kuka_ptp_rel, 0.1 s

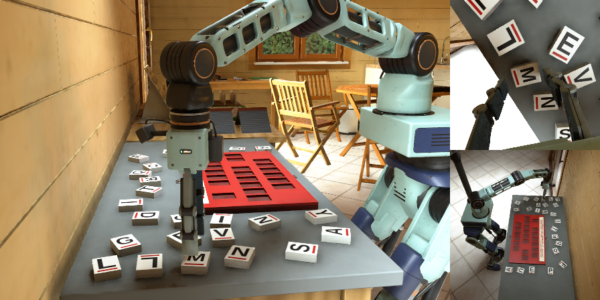R joints -26 70 23 44 -23 69 54, 595 381 52, -1 0 -100, -20 -98 0, 66. Torso joints 371. Base. Camera 625 1071 359, -12 -97 -23, -99 12 0

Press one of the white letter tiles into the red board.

PTP_REL {A1 -0.12, A2 0.64, A3 -0.23, A4 -0.15, A5 0.03, A6 -0.55, A7 0.33}
